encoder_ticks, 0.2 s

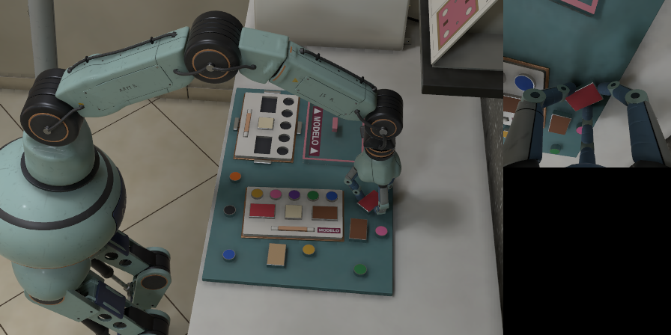R joints 9 48 64 2 59 11, 614 -100 28, 1 0 -100, 94 -35 1, 39, tips 0 -28 146, 23 13 146, -23 14 147. Torso joints 261. Base. Camera 344 -1212 1408, 1 66 -75, 100 -4 -3
2151,2591,2779,2066,2721,2172,39,0,-28,146,23,13,146,-23,14,147,261,0,0,2048

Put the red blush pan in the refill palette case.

2151,2589,2779,2066,2724,2172,24,0,-24,145,19,11,145,-19,10,146,261,0,0,2048
